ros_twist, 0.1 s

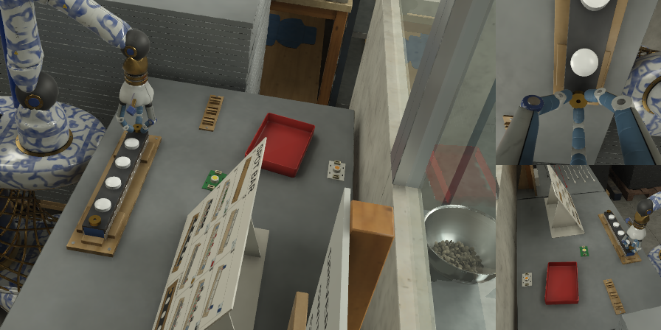R 346 -43 76, 0 0 -100, -90 44 0, 22, tips 0 -19 146, 16 10 146, -16 10 146. Base. Camera 653 -1353 1110, 0 76 -65, 99 8 10

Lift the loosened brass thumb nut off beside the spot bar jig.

twist: {linear: {x: -0.005, y: 0.010, z: 0.072}, angular: {x: 0.00, y: 0.00, z: -0.08}}
gripper: {position: 0.006}
thumb: {thumb_x: 0.000, thumb_y: 0.000, thumb_z: 0.000}
index: {index_x: 0.000, index_y: 0.000, index_z: 0.000}
middle: {middle_x: 0.000, middle_y: 0.000, middle_z: 0.000}
cmd_vel: {linear: {x: 0.000, y: 0.000}, angular: {z: 0.00}}
